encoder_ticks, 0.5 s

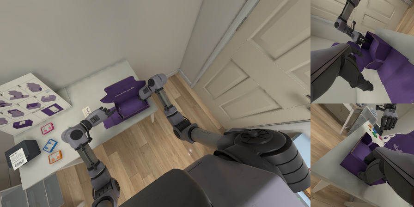R joints 16 -7 92 34 -97 -82, 489 -107 838, 12 7 -99, 2 100 7, 3, tips 15 39 123, 21 57 125, 5 58 125, -12 43 56, -28 40 51. L joints 7 11 109 61 -81 -92, 507 166 913, 54 -24 -81, 10 97 -22, 61, tips 15 5 124, 25 -98 126, 5 -44 74, -11 -40 66, -27 -38 59. Torso joints 578. Base. Camera 205 -27 1583, 27 -16 -95, -52 -86 0
2228,1968,3091,2439,940,1119,3,15,39,123,21,57,125,5,58,125,-12,43,56,-28,40,51,2127,2175,3294,2747,1126,1000,61,15,5,124,25,-98,126,5,-44,74,-11,-40,66,-27,-38,59,578,0,0,2048

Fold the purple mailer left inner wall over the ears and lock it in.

2224,1970,3087,2438,942,1118,0,21,68,108,20,39,117,5,44,118,-12,43,56,-28,40,51,2162,2207,3209,2784,1090,1056,30,15,-17,109,23,-78,110,5,-44,74,-11,-40,66,-27,-38,59,578,0,0,2048
